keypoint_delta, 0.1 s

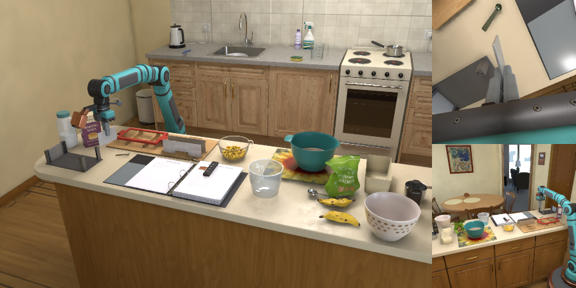R -555 782 1768, 0 100 0, 77 0 -64, 2. Base. Camera 1851, -2 44 90, 100 4 0

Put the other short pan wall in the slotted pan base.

R424507474500499493498499506 B500500500
